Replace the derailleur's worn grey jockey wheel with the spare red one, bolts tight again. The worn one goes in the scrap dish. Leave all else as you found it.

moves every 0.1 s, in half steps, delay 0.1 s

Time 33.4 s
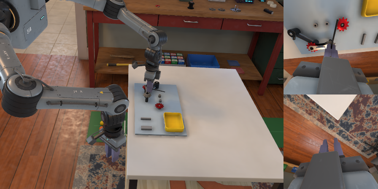C536 R486716444500600500574500433022e427621411 L525720567500600499483499401003e474628612

L500496504
L500490500500504500500
L500488496500560500500
L499494493500598500500
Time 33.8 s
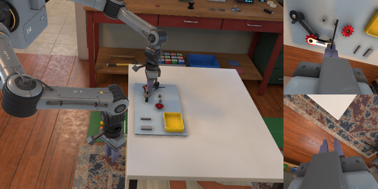C536 R486716444500600500574500433022e427621411 L525719567500600500507500400003e473628613

L497500489500614500500
L495500488500618500500
L494500490500618500500e507474495
L494500495501616498500e508472497
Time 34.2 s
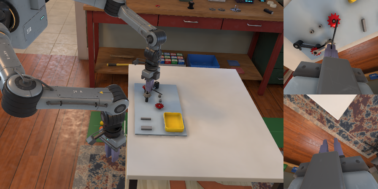C536 R486716444500600500574500433022e427621411 L524719565500600500422500437003e475623612

L491500495500616500500e504474502
L489500499500618500500e504474505
L491500500500618500500e506474501
L492498503500616500500e506472501
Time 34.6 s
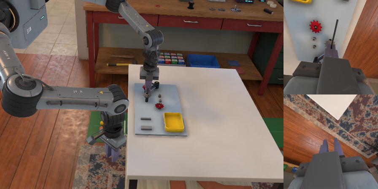C536 R486716444500600500574500433022e427621411 L523719565500600500401500510003e476619612

L491498504500616500500
L492500507500618500500
L494500508500618500500
L496500507500616500500
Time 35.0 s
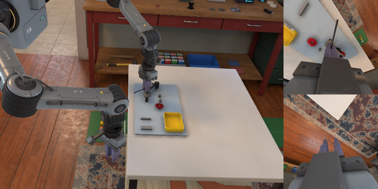C536 R486716444500600500574500433022e427621411 L521719566500600500455500589003e477611612

L498500508500616500500
L500500509500618500500
L502500510500616500500
L504500509500612500500
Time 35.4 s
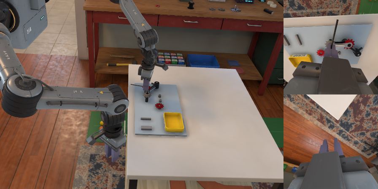C536 R486716444500600500574500433022e427621411 L520719568500600500540500592003e478605611

L507500508500612500500e502486492
L508498506500612500500e500498500
L507500504500612500500e500502500
L507500504500610500500e501500498
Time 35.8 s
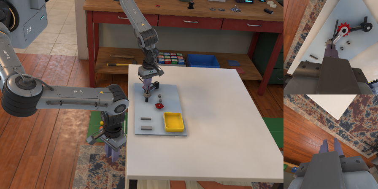C536 R486716444500600500574500433022e427621411 L522719570500600500595500531003e478603610

L509500500500612500500e502504496
L510500498500612500500e502508496
L507500499500582500500e503502495
L504500500500536500500
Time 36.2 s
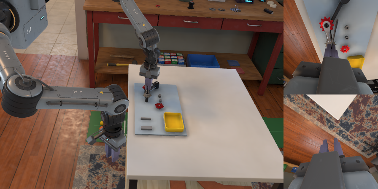C536 R486716444500600500574500433022e427621411 L524719569500600500592500461003e478604609

Le501510503
hold
L499504502
L500506500500498500500
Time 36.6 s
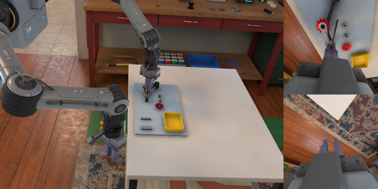C536 R486716444500600500574500433022e427620411 L524719569500600500589500454003e478605609

L500506500500490500500
L498506499500478500500
L497508501500478500500
hold
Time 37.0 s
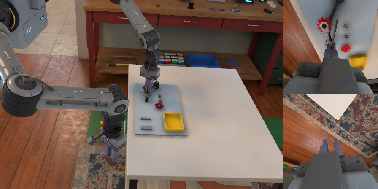C536 R486716444500600500574500433022e427621411 L524720569500600500593500463003e478607609

hold
L496502500500450500500
L491502500500402500500
L489502499500384500500
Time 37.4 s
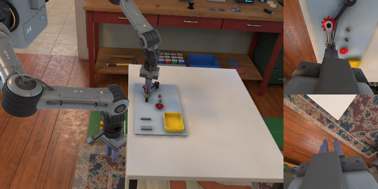C536 R486716444500600500574500433022e427621411 L523720570500600500600500501003e478610612

L490502497500382500500
L491502495500382500500
L492502494500384500500
L493502492499382502500
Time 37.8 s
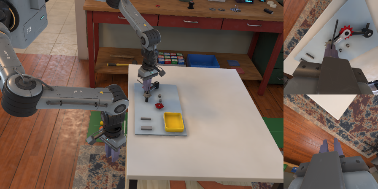C536 R486716444500600500574500433022e427621411 L521720569500600501563499578003e476616615

L496502491497382501500
L497502489498382499500
L499502488500382500500
L503502490500382500500
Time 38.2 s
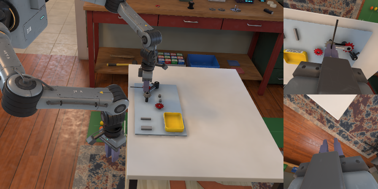C536 R486716444500600500574500433022e427621411 L521720567500600500480500598003e475623616

L505502491500384500500
L506502492500384500500
L508502493498382499500e497516492
L509502496498382499500e501506494
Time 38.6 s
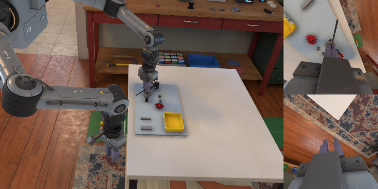C536 R486716444500600500574500433022e427621411 L522720565500600500412500547003e474627614

L510502498500382500500e501502489
L509502500500382500500e500502491
L510502503500382500500e498504495
L509502505500384500500e498506495
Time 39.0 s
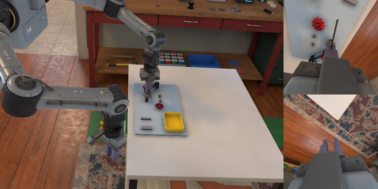C536 R487716444500600500574500433022e427621411 L524720565500600500408500460003e474628612

L508502506500384500500e496510498
L505502507501384498500e499502502
L504502509500382500500e500500504
L502502510500382500500e499500506
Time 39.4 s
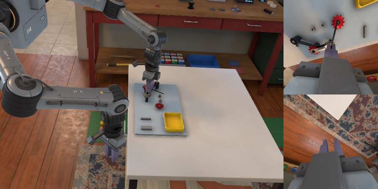C536 R486716444500600500574500433022e427621411 L525720566500600500461500408003e474628612

L500500509500394500500e495508509
L500496504e497504505
L500490500500504500500e504490502
L500488496500560500500e509472500
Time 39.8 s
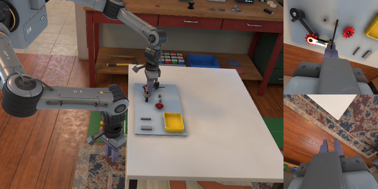C536 R486716444500600500574500433022e427621411 L525720567500600500514500401003e473628613

L500494491500598500500e513464493
L497500489500614500500e509472491
L496500491500618500500
L493500492500618500500
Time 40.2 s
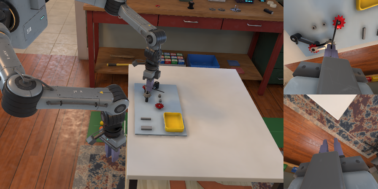C536 R486716444500600500574500433022e427621411 L525719566500600500438500422003e475622612

L492500494500618500500
L491498495500616500500
L490498497500616500500e507468499
L491500500500618500500
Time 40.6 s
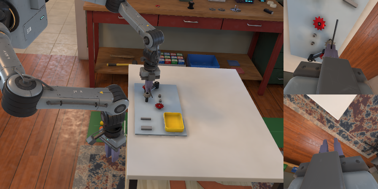C536 R486716444500600500574500433022e427621411 L523719565500600500400500498003e477617611

L490500502500618500500
L491500504500618500500
L492500507500616500500
L494500508500616500500
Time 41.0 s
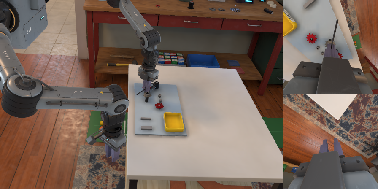C536 R486716444500600500574500433022e427621411 L521719566500600500436500577003e478611611

L495500509500618500500
L497500510500618500500
L502498510498616499500
L503498508500614500500e501480494
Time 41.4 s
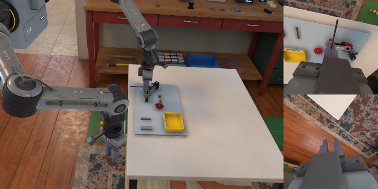C536 R486716444500600500574500433022e427621411 L520719568500600500519500598003e478605610

L504500509500612500500e500494500
L505502507500612500500e501494498
L507500508500612500500e503498499
L509498505500612500500e501500498
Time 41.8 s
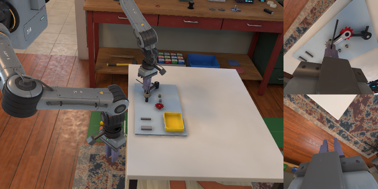C536 R486716444500600500574500433022e427621411 L521719569500600500586500550003e478603610

L510500503500612500500e501504498
L509500500500612500500e502506496
L508500497500612500500e504504493
L507500499500582500500
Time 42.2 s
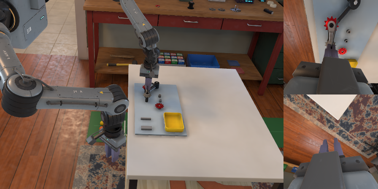C536 R486716444500600500574500433022e427621411 L523719569500600500595500469003e478604609

L504500500500538500500e498502499
hold
Le503510504
L500504500500498500500
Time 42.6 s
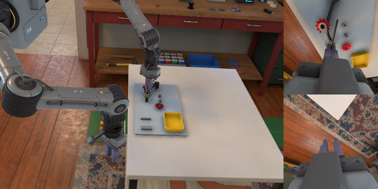C536 R486716444500600500574500433022e427621411 L524719569500600500588500453003e478604609

L499506502500496500500
L500506500500488500500
L500506500500478500500
L497506501500480500500
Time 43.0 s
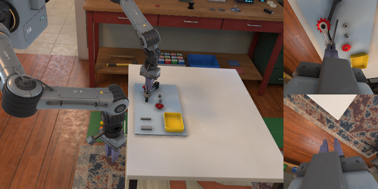C536 R486716444500600500574500433022e427621411 L524720569500600500591500459003e478606609

L499504502500490500500
L500502500
hold
hold
L497502501500472500500
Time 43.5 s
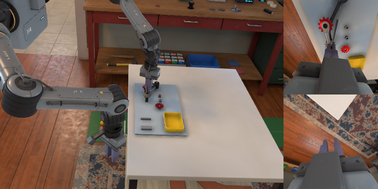C536 R486716444500600500574500433022e427621411 L524720570500600500594500466003e478607610

L493502501500428500500
L491502500500400500500
L489502499500392500500
L490502497500390500500
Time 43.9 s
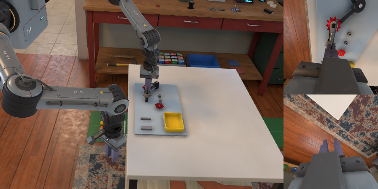C536 R486716444500600500574500433022e427621411 L522720570500600500598500520003e477612614

L491502495500392500500
L492502494499392502500
L495502493499392502500
L496502491500392500500
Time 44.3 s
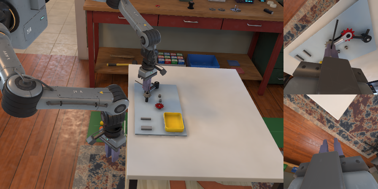C536 R486716444500600500574500433022e427621411 L521720568500600500552500586003e476618616

L498502490500392500500
L500502491499392502500
L500502491500392500500
L503502490500390500500
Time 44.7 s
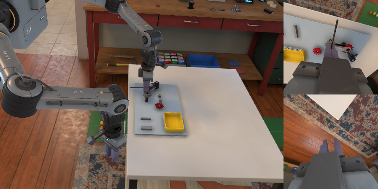C536 R486716444500600500574500433022e427621411 L521720566500600500473500596003e475624615

L505502491498392499500
L505502494498392499500
L507502495500392500500e497512489
L508502497500392500500e502500487
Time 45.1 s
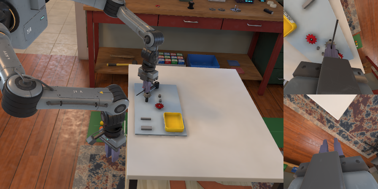C536 R486716444500600500574500433022e427621411 L522720565500600500411500546003e474628614

L510502498500392500500
L509502500500392500500e499500493
L508502502500392500500e500498496
L507502504500392500500e499500497
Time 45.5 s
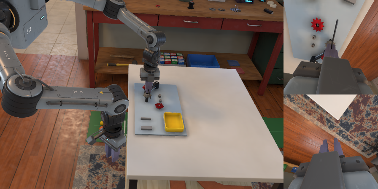C536 R486716444500600500574500433022e427621411 L524720565500600500403500476003e474628612

L506502505500392500500e498504499
L504502505500420500500
L503502504500464500500
hold
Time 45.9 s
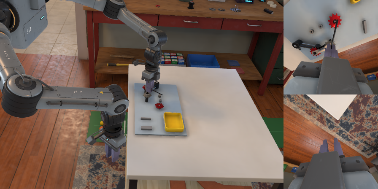C536 R486716444500600500574500433022e427621411 L525720566500600500447500415003e474628611

hold
L498494499500510500500
L498486499500522500500e505478507
L499486502500534500500e504476509
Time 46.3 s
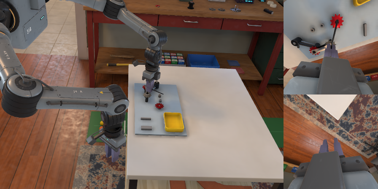C536 R486716444500600500574500433022e427621411 L525720566500600500445500416003e474628612

L500492509500548500500e504480509
L496496516500572500500
L496494521500594500500
L495492522500602500500
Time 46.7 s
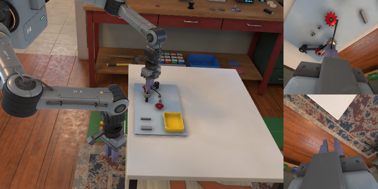C536 R486716444500600500574500433022e427621411 L524718568500600500413500451003e475622615

L497492523500604500500
L497494523500602500500
L495494522500602500500
L495494522500604500500e503466517
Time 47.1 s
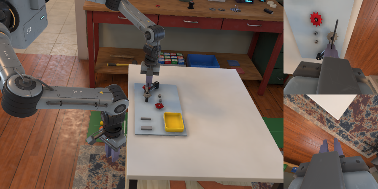C536 R486716444500600500574500433022e427621411 L524716573500600500403500526003e475617620

L495494522500606500500
L497494523500604500500
L495498522500602500500
L496500521500602500500
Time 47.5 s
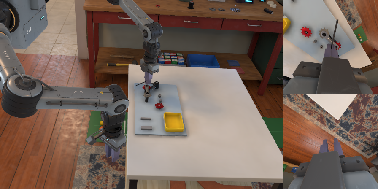C536 R486716444500600500574500433022e427621411 L523715578500600500451500587003e475611623

L496500521500602500500
L495500522500602500500
L495500522500602500500
L495500522500604500500
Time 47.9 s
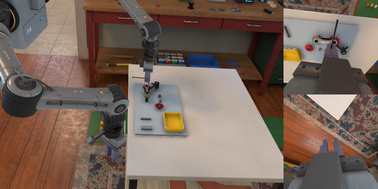C536 R486716444500600500574500433022e427621411 L522715582500600500516500599003e475607625

L498498521500602500500
L498500517500584500500
L498500513500558500500e500496509
L499500506500530500500e498504508
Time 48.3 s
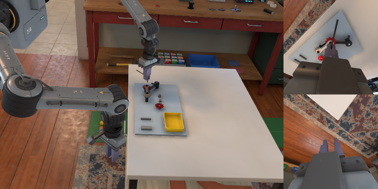C536 R486716444500600500574500433022e427621411 L521715587500600500581500559003e475602627

hold
hold
hold
L500508500500506500500
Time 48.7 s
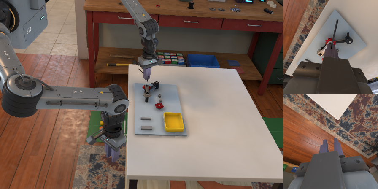C536 R486716444500600500574500433022e427621411 L521715588500600500585500552003e475602627

L500518500500512500500
L501522503500514500500e502518496
L502520501500512500500e502520496
L500516500e500520500
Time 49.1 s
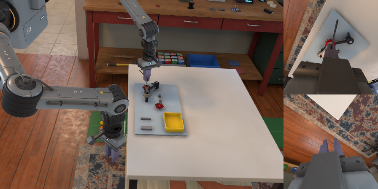C536 R486716444500600500574500433022e427621411 L521719588500600500589500545003e475605626

L501510498500498500500e500516500
L498506499500484500500e502514501
L498506499500476500500
L500506500500484500500
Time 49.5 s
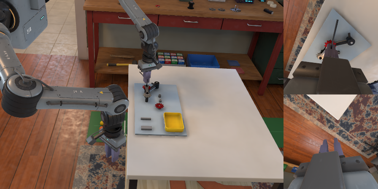C536 R486716444500600500574500433022e427621411 L521721588500600500586500550003e475608627

hold
L500502500
hold
L500502500500492500500
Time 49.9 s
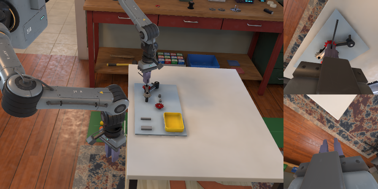C536 R486716444500600500574500433022e427621411 L521721588500600500584500554003e475608627

L496502498500454500500
L496502495500414500500
L495502493500394500500
L496500491500390500500
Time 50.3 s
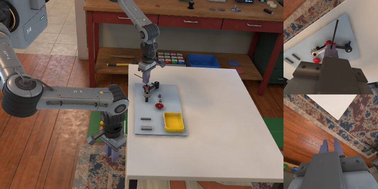C536 R486716444500600500574500433022e427621411 L520721587500600500545500590003e474612628

L498500490500390500500
L500500491498390499500
L503500490498392499500
L505500491500392500500
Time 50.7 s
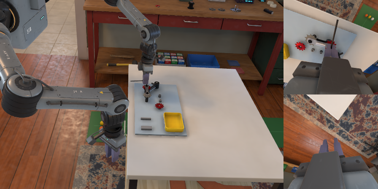C536 R486716444500600500574500433022e427621411 L520721585500600500464500593003e472619629

L506500492500392500500e499518493
L507500495498392499500
L509500496498392499500
L509500496500392500500
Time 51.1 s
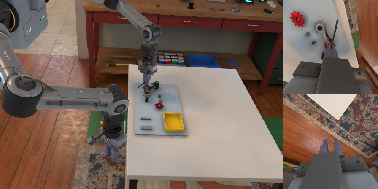C536 R486716444500600500574500433022e427621411 L521721583500600500412500547003e472622628

L510502498500392500500
L509502500500392500500
L510502503500392500500
L509502505500392500500e496504498
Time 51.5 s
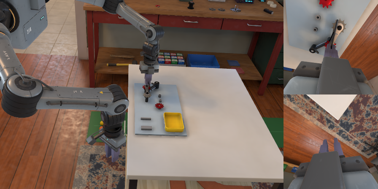C536 R486716444500600500574500433022e427621411 L523721583500600500409500458003e470628626

L508502506501390498500e500498500
L505502507501392498500e499502502
L504502509500392500500e499502502
L502502510498392499500e499500506
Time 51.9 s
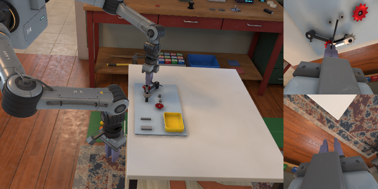C536 R486716444500600500574500433022e427621411 L525721585500600500460500409003e471628626

L502502510501392498500e496500507
L500500509501400498500e497506505
L500494504500448500500
L500490500500506500500
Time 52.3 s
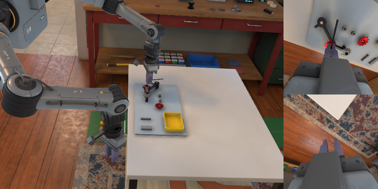C536 R486716444500600500574500433022e427621411 L525721586500600500533500405003e470628628

L500490496500562500500
L500496491500600500500
L498500490500614500500
L497500489500616500500
